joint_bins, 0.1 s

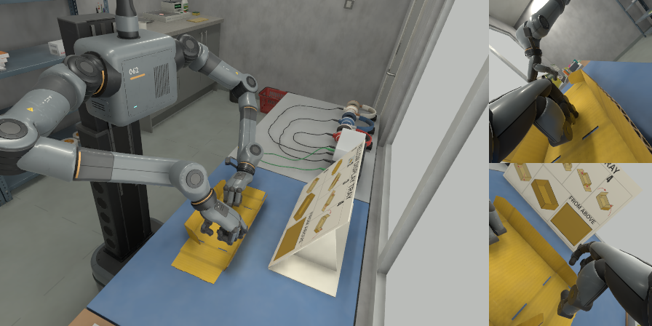R joints 50 76 -73 120 47 -46 52, 552 -204 902, -7 -2 -100, 94 33 -7, 34, tips 17 12 112, 27 81 113, 6 44 75, -13 40 67. L joints 42 50 -81 94 -18 16 59, 476 -39 835, 18 -46 -87, -7 87 -48, 0, tips 24 -43 81, 23 -47 124, 6 -44 75, -13 -40 67. Torso joints 679. Camera 829 -698 1541, -36 75 -56, 87 49 10

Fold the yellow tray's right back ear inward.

132 123 125 118 129 125 128 90 128 128 128 128 128 128 128 128 128 128 128 128 128 128 128 128 128 128 128 0 128 128 128 128 128 128 128 128 128 128 128 128 128
